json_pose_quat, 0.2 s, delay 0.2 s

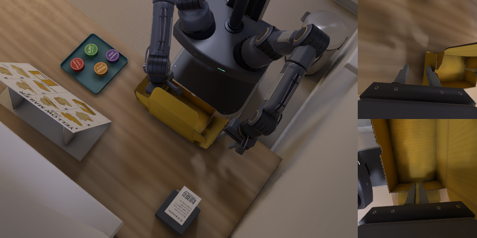R 501 -60 67, 1 6 -100, 100 -7 0, 8. L 536 246 87, 23 -31 -92, -6 -95 31, 46. Base. Camera 1006 247 1513, -30 -13 -95, -53 85 5
{"right": {"position": [0.501, -0.060, 0.067], "rotation": [0.021, -0.730, -0.683, -0.024], "gripper": 0.008}, "left": {"position": [0.536, 0.246, 0.087], "rotation": [0.158, 0.980, -0.010, 0.120], "gripper": 0.046}, "base": [0.000, 0.000, 0.000]}

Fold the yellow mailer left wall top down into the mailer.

{"right": {"position": [0.502, -0.060, 0.063], "rotation": [0.023, -0.729, -0.684, -0.025], "gripper": 0.010}, "left": {"position": [0.534, 0.203, 0.099], "rotation": [0.158, 0.979, -0.011, 0.124]}}
